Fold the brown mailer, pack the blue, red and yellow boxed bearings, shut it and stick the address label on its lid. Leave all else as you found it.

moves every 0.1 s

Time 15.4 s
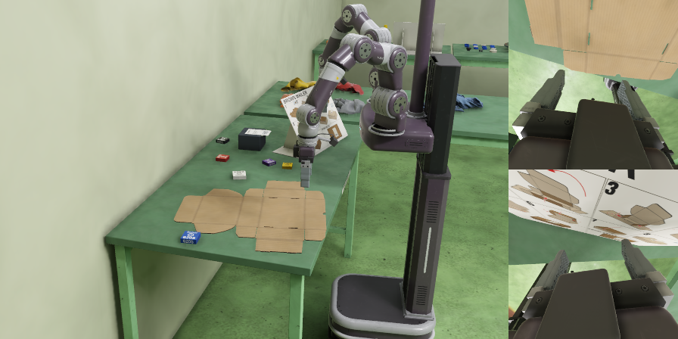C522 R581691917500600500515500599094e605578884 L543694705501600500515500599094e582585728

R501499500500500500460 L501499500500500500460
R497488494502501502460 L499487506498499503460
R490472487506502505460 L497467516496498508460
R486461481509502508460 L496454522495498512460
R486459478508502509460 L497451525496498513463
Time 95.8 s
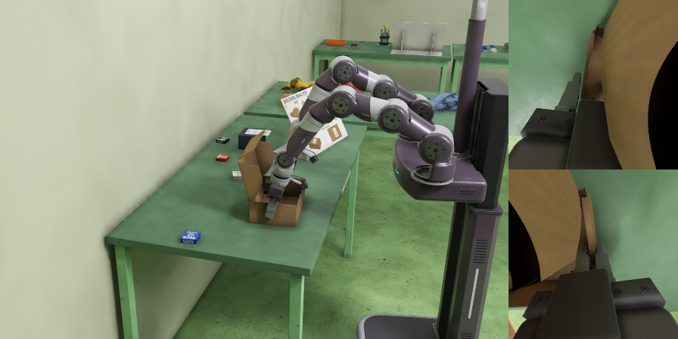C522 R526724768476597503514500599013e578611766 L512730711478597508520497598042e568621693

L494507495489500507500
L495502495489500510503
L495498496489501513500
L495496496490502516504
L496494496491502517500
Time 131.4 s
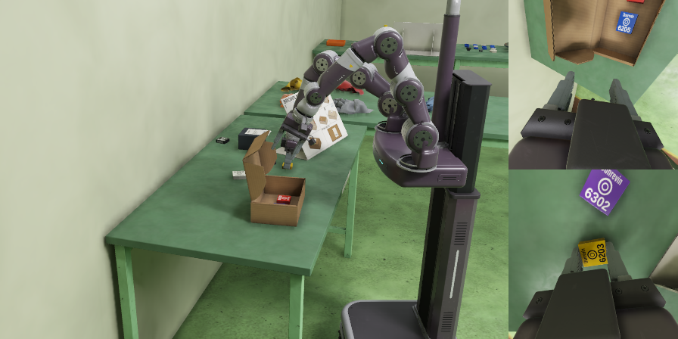C522 R533735844483599502514500599042e571617827 L523671710458591508589542484063e601576700

R500480499 L501499465500491500500
R500468499 L501499459500490500500
R501462495500499500500 L502500459500490500500
R500469477500493500500 L502500458499489500500
R500480457500485500500 L501499461499490500500
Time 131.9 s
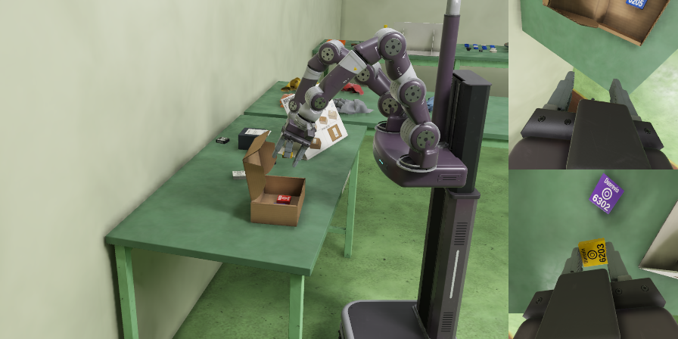C522 R533721839483598502509500600042e575605822 L523671690458591501591542499063e601576694

R501486447500482500500 L500499475500494500500
R501486445500481500500
R501486446500481500500
R500486446499481500500
R501487445499482500500
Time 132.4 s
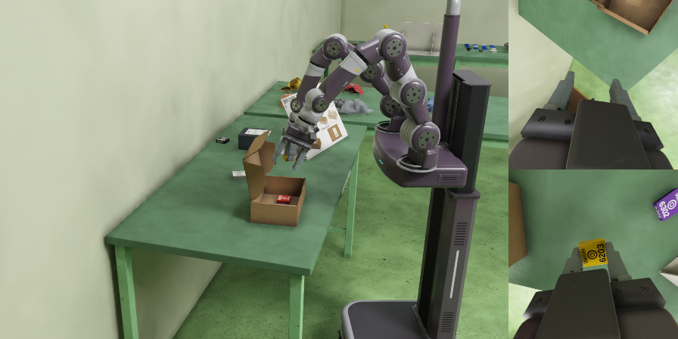C522 R533714814483598497479499598042e576597805 L523671684458591499591542504063e601576692

R501487445499482500500
R500486445499481500500
R500486445499481500500
R501486445499481500500
R501486445499481500500
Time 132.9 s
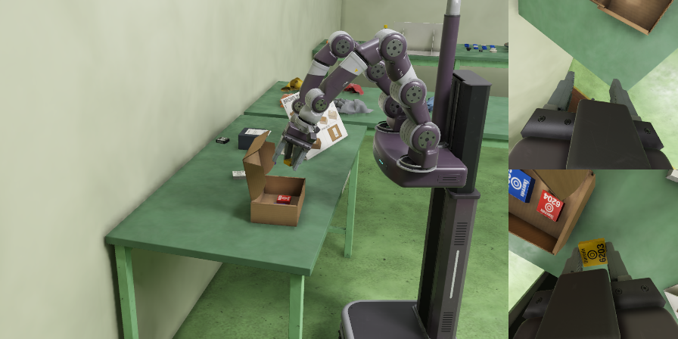C522 R534707781485598491444499583042e579592789 L523671684458591499591542504063e601576692

R501486445499481500500
R500486446499482500500
R499488445499482500500
R497491445499481500500
R492496446499481500500
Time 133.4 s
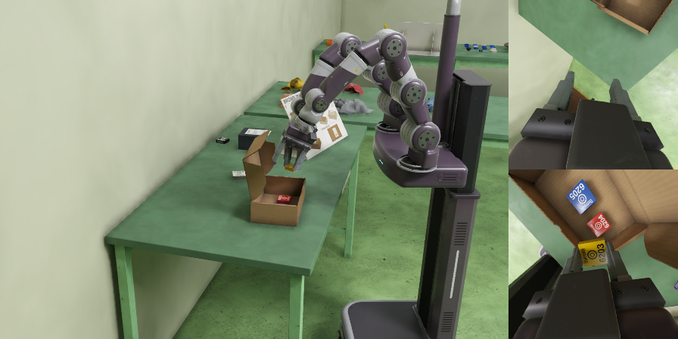C522 R534701752490599487419499559042e582592774 L523671683458591499591542504063e601576692

R487501447499481500500
R482507449499481500500
R478512451499481500500
R475516453499481500500
R476515458499483501500
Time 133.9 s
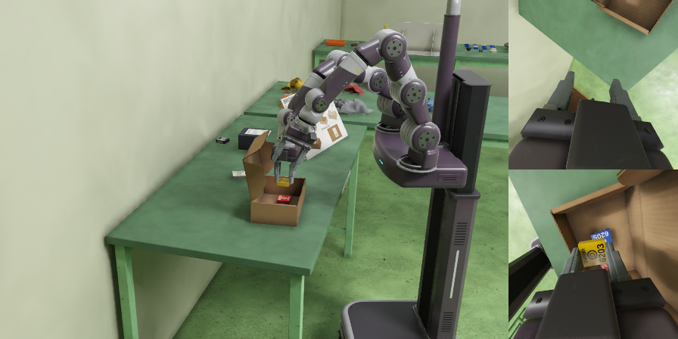C522 R523705725496599485404500528042e574607760 L522671683458591499591542504063e601576692

R486509474498489501500
R496503491 L502499501
hold
hold
hold
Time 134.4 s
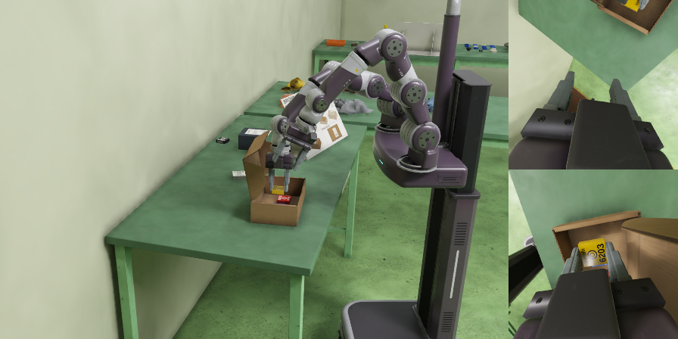C522 R520708718497598483402500518042e571614757 L523671683458591499591542504063e601576692

hold
R500499501 L500499501
R500499502 L500499501
hold
hold
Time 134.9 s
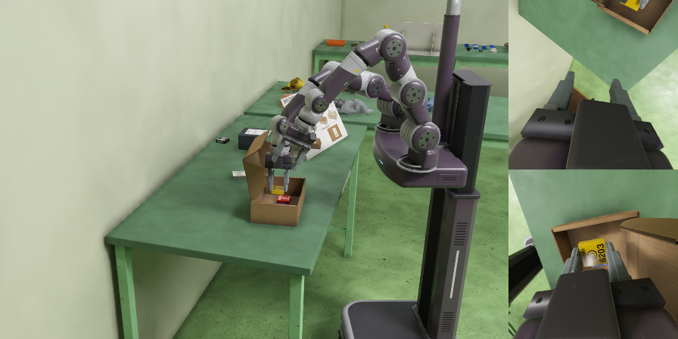C522 R519708718497598483402500518042e571614757 L522671683458591499591542504063e601576692

hold
R502513499
R503528498
R503535499
R502535501
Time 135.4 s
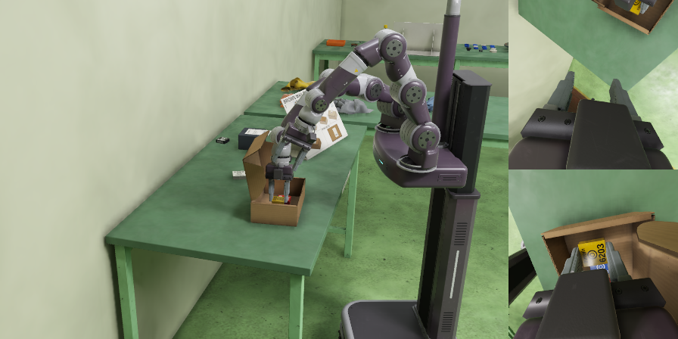C522 R520720718497598483402500518042e569620755 L522671683458591499591542504063e601576692

R502534501
R501532501
R502524501
R501514501
R501507501
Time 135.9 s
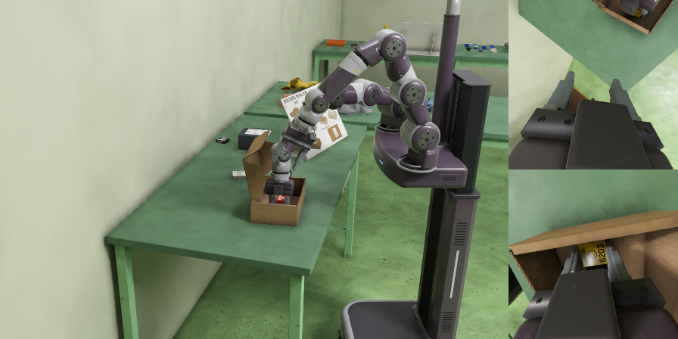C522 R520734717497598483402500518042e566631754 L522671683458591499591542504063e601576692

R501503501500500501510
R501501501
R501499501500500500500
hold
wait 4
R502499501
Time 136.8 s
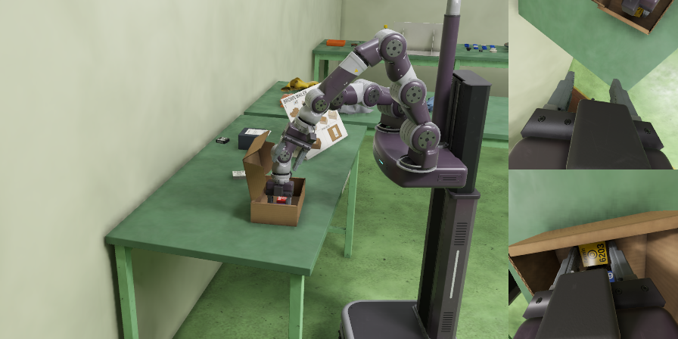C522 R520734718497598483402500518052e566632754 L522671683458591499591542504063e601576692

hold
hold
hold
R501483501
R500467501
R500461501
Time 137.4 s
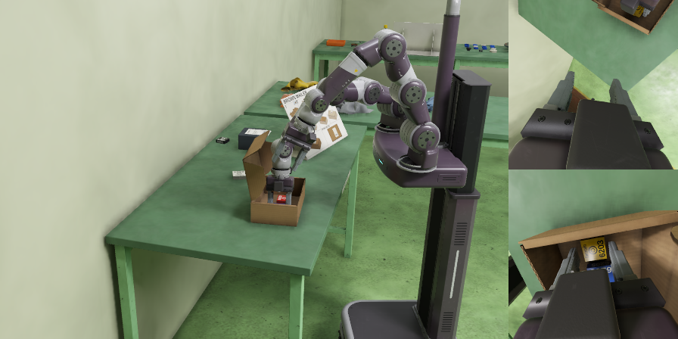C522 R520728718497598483402500518052e567626754 L522671683458591499591542504063e601576692

R501462501 L500498504500500500531
R501462500 L493499520500502500500
R504465503500500500487 L485499538499505500500
R516477515498500500500 L481499547500506501500
R529491529496500500500 L480499548500506501500
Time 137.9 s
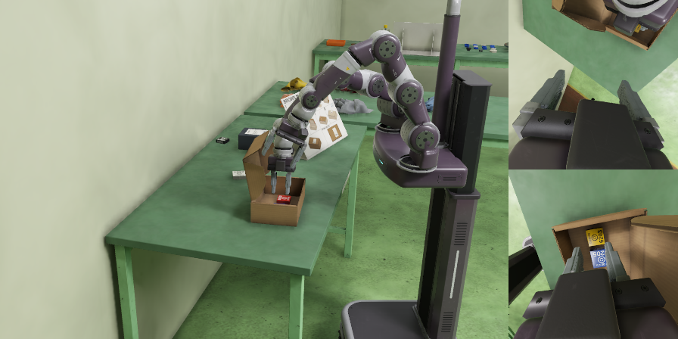C522 R523710720496598481402500518039e572611758 L517671696458591501591542499094e597578697

R530498539496500501500 L481498548500506500500
R524500545496500501500e504476526 L482498548501507500500e490506509
R517500549496500500500 L481499548501507501500
R511501551496500500500 L480500547500506500500
R507501551495500500500 L480499548500506500500
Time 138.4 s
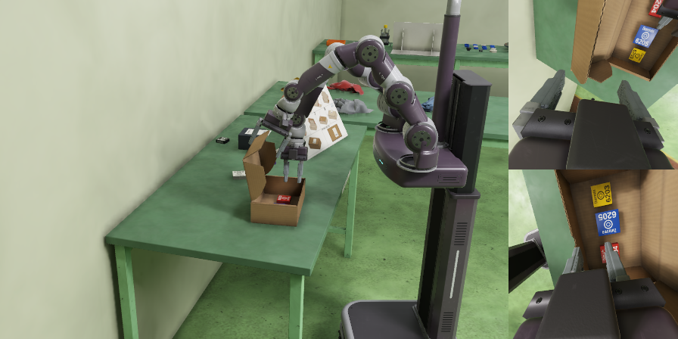C522 R534710744495596473402500518039e575599773 L506671721459591505590542488094e588583706

R506501551495500501500 L483501545501506500500
R504500551496500501500 L491511528500504498500
R499500548496500501500 L498522509500502495500
R483501536496500500500 L502528500499501493500
R469501523496500500500 L502526499499500493500
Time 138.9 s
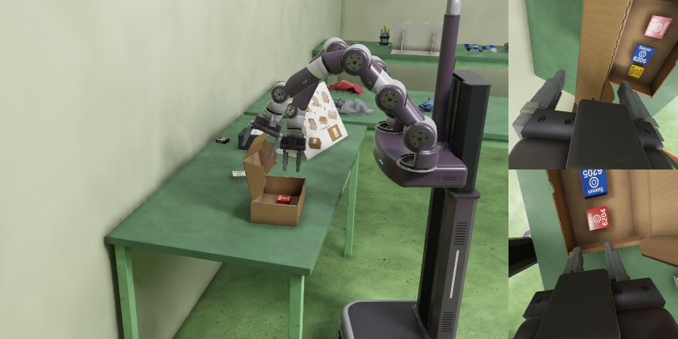C522 R532710769493593463402500518039e573600791 L501679733466594506592535482094e579592713

R476501511 L501516499500500495500
R492500503 L501505499
R501498500500500501500
hold
hold
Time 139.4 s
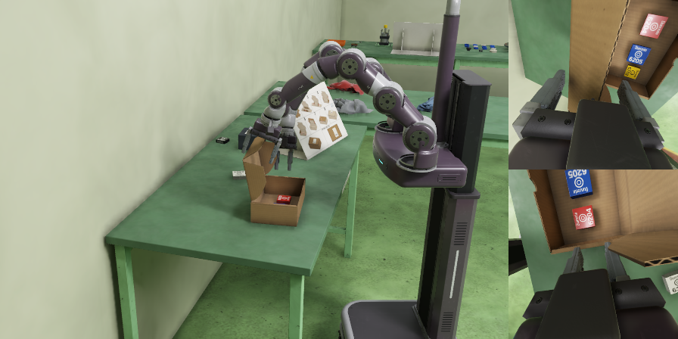C522 R526710772493592461402500518039e571602794 L501683733470595506593531482094e577594713

hold
hold
R500500498
L501499499
hold
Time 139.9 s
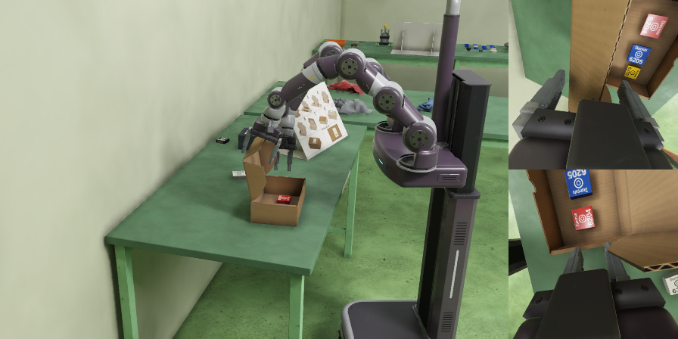C522 R525711771493592461402500518039e570603793 L501683733470595506593531482094e577595713

L501499499
hold
hold
R501507499 L503510503499499496500
R501515499 L504519505498499493500
R500515499 L503514504
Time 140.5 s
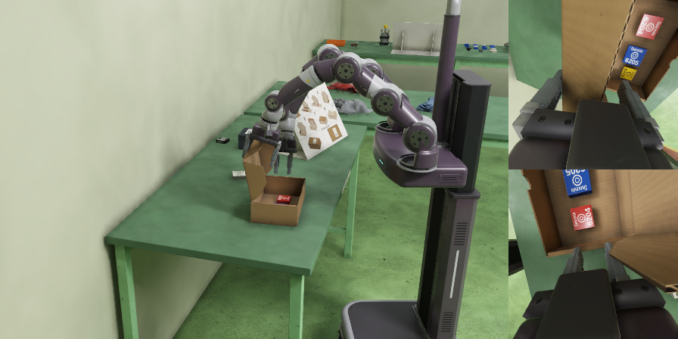C522 R525714771493592461402500518039e569605793 L502688734475597504595525483094e574598714

R501511500500499500500 L504503501500500498500
R502506500 L517497498500500496500
R502505500 L529494495499500494500
L534495494499500493500
L537499494498500492500
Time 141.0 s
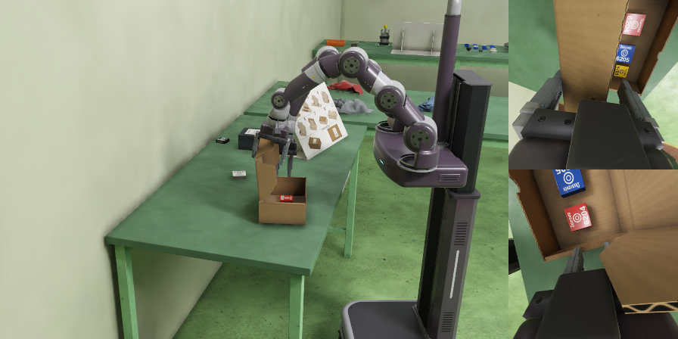C522 R525717771493592461401500517040e568607794 L513686732484599503597517483094e578593714

L539505495498501491500
R500505500 L536506494498501492500
L535512493498500491500
L533517493498500491500
L530519494499500491500
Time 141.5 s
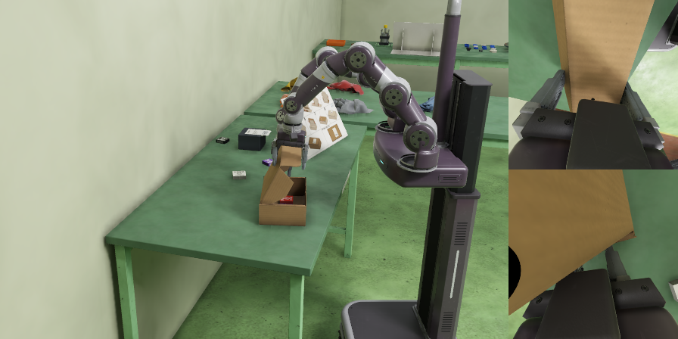C522 R525717771494592460401501517040e567608794 L530691729495600501598505482094e583589713

L527520495499500492489
L516519496
L508519497497501492490
L501520498496501492500
L496523499496501493500
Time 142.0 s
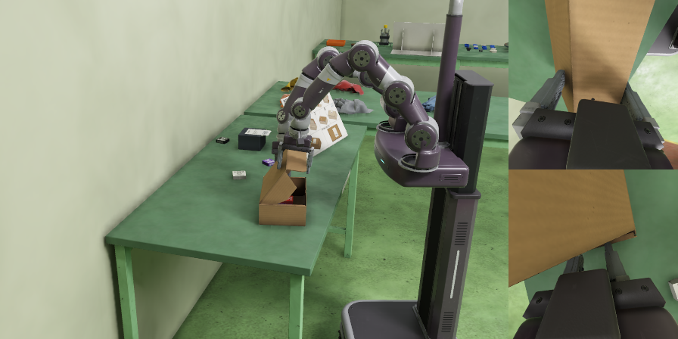C522 R525717771493592461402500518039e567608794 L533694729490599504598510483094e584588712

R499505500501500500500 L494526499497501495500
L495527499497501497500
L495528500496501498500
R499505500 L495526501496501497500
L495523502497502496500
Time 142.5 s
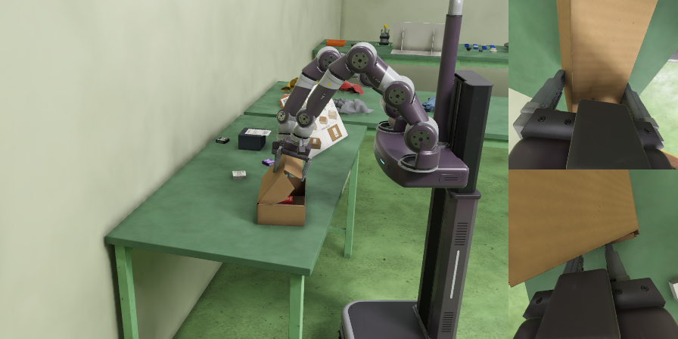C522 R525717771493592461402500518040e567608794 L529700729476597506596525484092e583590713

L496521502497502494500
L497518502496501494490
L499516502497501494490
L504517501497501494490
L507519501497501494490
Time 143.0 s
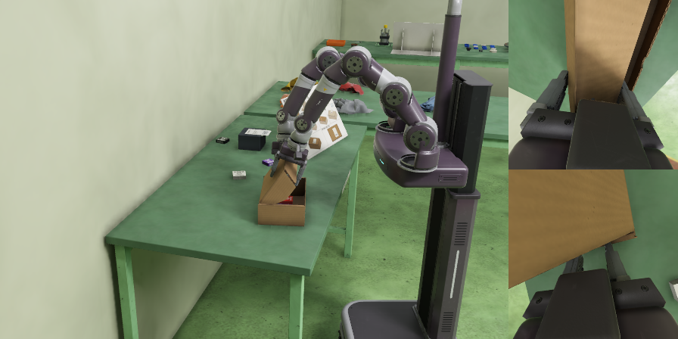C522 R525717771494592461402501518040e567608794 L526704730471596507594529485082e580593714

L510521500496501494490
L509520499497502495500
L506516498498502498500
L505513498498501499500
L507510498498500496500
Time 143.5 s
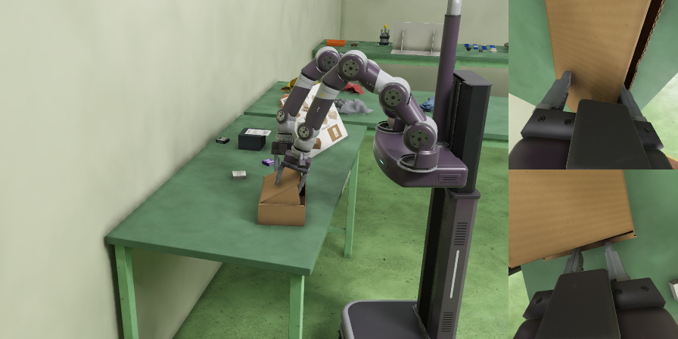C522 R525717771494592460402501518040e567608794 L529712730472596506594528483075e578596715

L510508498498500492500
L513508498497500490500
L515509497497501490500
L516511497498501490500
L516514497497501489500
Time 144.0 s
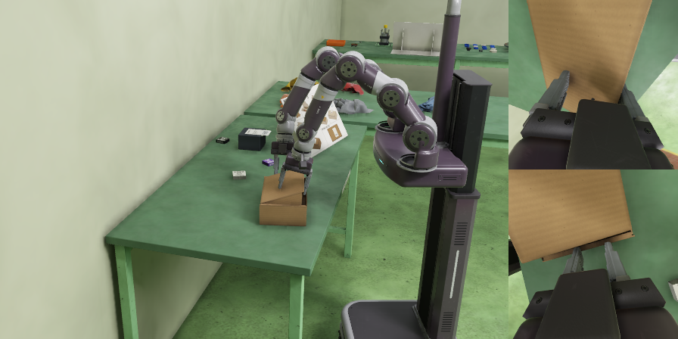C522 R525717771494592461402501518040e567608794 L533714729481598504597519484080e577597716

L515516497497502490497
L515518496497502490500
L512517497
L510516497
hold
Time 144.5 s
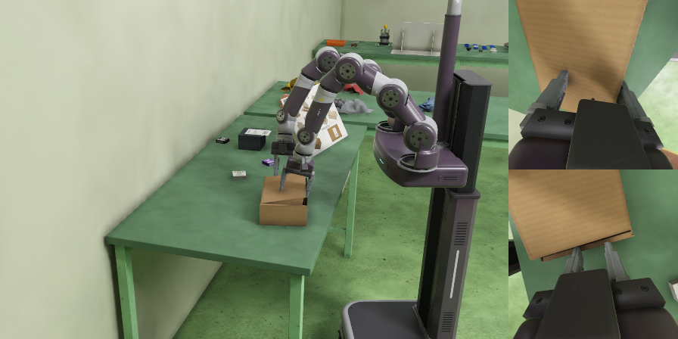C522 R525717771493592460402501518039e567608794 L535716729483598504597517484084e575599716

hold
hold
hold
hold
L505503498498500497507
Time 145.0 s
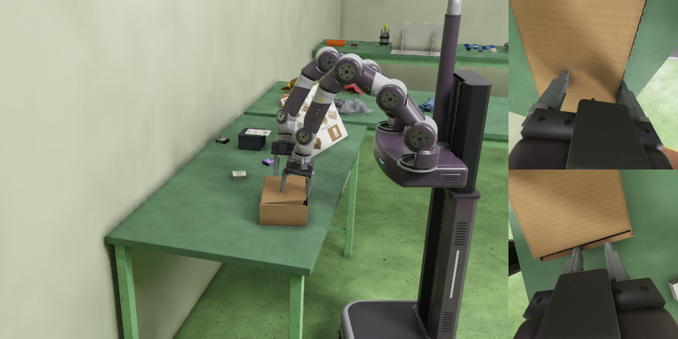C522 R525717771493592460402501518039e567608794 L536717729486599503598514484081e575599716

L506494498499498499495
L516492499499495498500
L525492500500492497500
L519500500500494496500
L507509499500498496500
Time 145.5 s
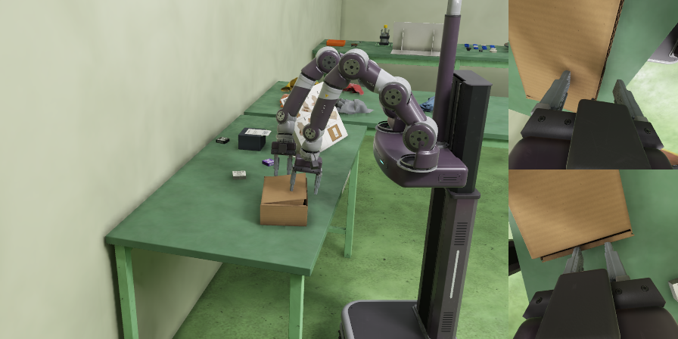C522 R525717771493592461402501518039e567608794 L544715728490599501599510493076e579596717

L501513499
L500512499
L500509499
L500506499
L500504500
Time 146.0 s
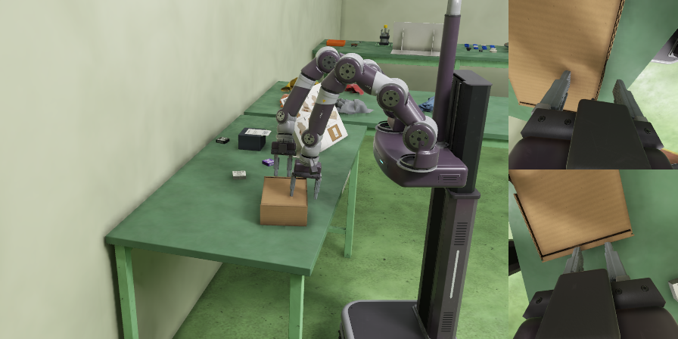C522 R525717771493592461402500518039e567608794 L544720728491600501599509493076e576599717

R501503499 L500502500
R501498499 L500496500
R501491499 L500487500
R501481499 L502478499
R502476499 L503474499
